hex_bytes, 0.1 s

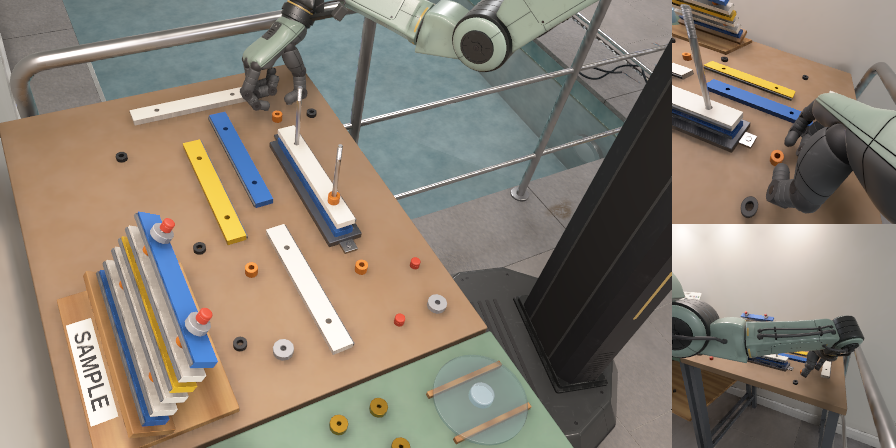R -42 791 979, 16 93 -34, -90 0 -44, 17, tips 22 31 128, 23 81 131, 8 52 89, -13 48 80. Base. Camera 812, 7 75 66, 100 -9 0

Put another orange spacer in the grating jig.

80C813838800800800DA1800800800800800800800800800800800800800800800
